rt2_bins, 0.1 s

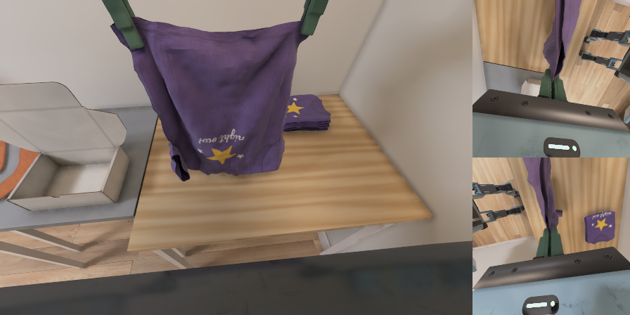R 508 -153 448, -1 14 -99, 100 1 -1, 2. L 507 123 437, 1 -14 -99, -100 -1 0, 3. Base. Head -5 52. Camera 167 -7 550, 61 -5 -79, -9 -100 0

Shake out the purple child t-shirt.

0 128 128 128 128 128 128 254 128 128 128 128 128 128 255 128 128 128 128 128
